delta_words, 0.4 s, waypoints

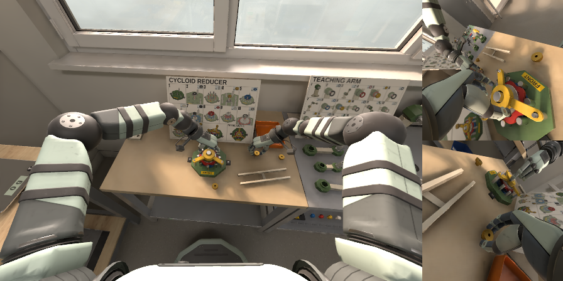R 216 626 416, 0 100 0, -100 0 8, 24, tips 13 21 105, 20 58 105, 5 58 105, -8 34 56. L -8 567 378, 0 100 1, -100 0 7, 39, tips 13 -3 105, 13 -74 105, 6 -36 58, -8 -35 51. Base. Head 0 52. Camera 644, 0 79 62, 100 0 0

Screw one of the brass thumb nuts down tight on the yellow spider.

R right 0 tipaway 0 close 18t500504499i500497499m500497499r500501500 L right 12 up 9 near 63 ccw 10 open 1t500500500i500500500m500499504r500501505 B500500500
